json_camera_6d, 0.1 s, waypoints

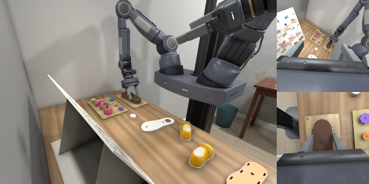R -28 30 884, 28 96 -4, -79 21 -58, 54. L 140 -169 373, -69 13 71, 51 -60 62, 110. Base. Camera 1173, 2 -93 -37
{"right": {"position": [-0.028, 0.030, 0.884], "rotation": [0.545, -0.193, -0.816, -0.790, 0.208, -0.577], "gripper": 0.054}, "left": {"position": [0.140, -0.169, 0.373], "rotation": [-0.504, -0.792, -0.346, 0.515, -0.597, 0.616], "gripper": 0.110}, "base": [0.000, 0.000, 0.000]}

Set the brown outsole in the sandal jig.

{"right": {"position": [-0.028, 0.033, 0.885], "rotation": [0.546, -0.192, -0.816, -0.790, 0.208, -0.577], "gripper": 0.044}, "left": {"position": [0.140, -0.169, 0.373], "rotation": [-0.503, -0.792, -0.345, 0.515, -0.596, 0.616], "gripper": 0.110}, "base": [0.000, 0.000, 0.000]}
